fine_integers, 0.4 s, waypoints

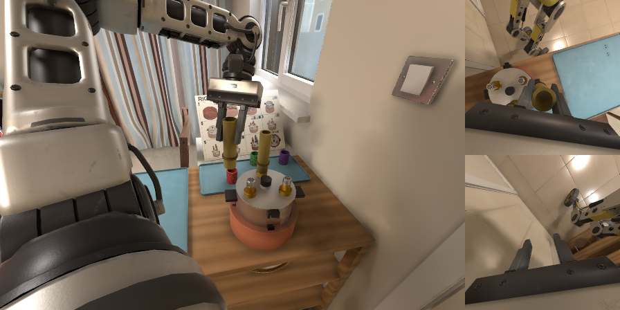R 211 -431 194, 0 0 -100, -66 75 0, 44. L 299 384 299, -34 -23 -91, -59 81 2, 32. Base. Head 55 33. Camera 91 73 490, 48 69 -54, 82 -57 0
21056,-43137,19443,11069,-29361,-18,4421,29880,38396,29935,8479,-25974,1590,3180,0,0,0,9594,5680

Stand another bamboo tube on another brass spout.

21158,-43060,19444,11068,-29364,-36,4421,37659,29868,32103,12209,-24739,2579,2176,23,9,5,9590,5680
